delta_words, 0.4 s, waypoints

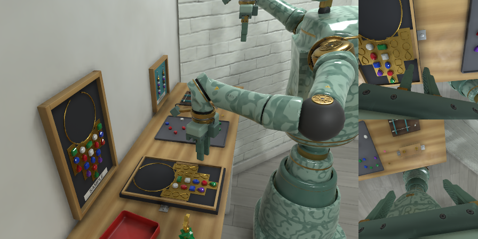R 260 257 1151, 0 100 0, 25 0 97, 110. L 54 497 668, 1 100 -1, 57 0 82, 22. Base. Camera 558, -2 49 87, 100 4 0

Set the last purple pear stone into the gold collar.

R right 0 tipaway 0 L right 22 away 152 cw 28 B500500500
